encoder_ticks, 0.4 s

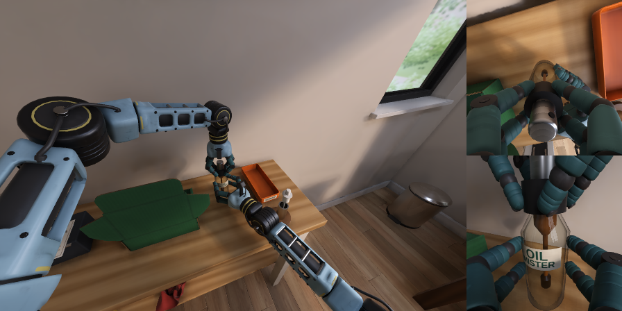R joints 28 10 -53 86 -148 8 -95, 554 141 66, 62 78 -6, 78 -62 1, 46, tips 19 -29 130, 19 33 131, -19 33 131, -19 -29 130. L joints 115 24 -121 75 -62 78 -33, 557 144 136, 0 0 -100, 26 -96 0, 18, tips 20 16 129, 19 -18 130, -19 -17 130, -19 16 130. Torso joints 683. Base. Camera 140 17 537, 78 15 -61, 19 -98 0
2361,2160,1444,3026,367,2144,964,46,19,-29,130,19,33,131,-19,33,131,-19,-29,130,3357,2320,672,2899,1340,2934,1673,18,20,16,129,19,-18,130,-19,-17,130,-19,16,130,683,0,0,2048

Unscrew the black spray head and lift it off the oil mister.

2353,2158,1453,3027,388,2145,939,31,19,3,117,19,-16,107,-19,-15,107,-19,16,107,3398,2297,604,2900,1401,2900,2397,3,19,-10,115,20,23,102,-18,24,102,-18,-24,102,683,0,0,2048
